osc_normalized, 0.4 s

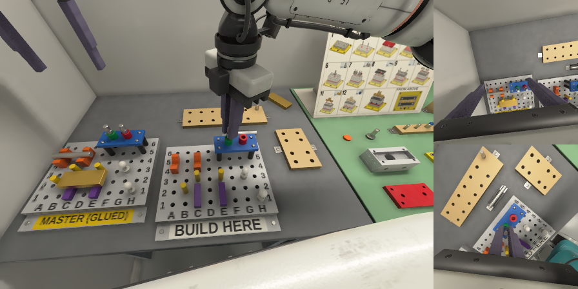R 402 -104 971, 0 0 -100, -93 -38 0, 14. L 570 233 1088, 0 0 -100, -14 -99 0, 121. Base. Head -12 51. Camera 144 -16 1254, 61 -13 -78, -21 -98 0

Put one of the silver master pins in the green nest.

[-0.001, 0.001, -0.052, 0.000, 0.000, 0.000, 1.00, 0.000, 0.000, 0.000, 0.000, 0.000, 0.000, -0.90, 0.000, 0.000, 0.000, 0.000, 0.000]
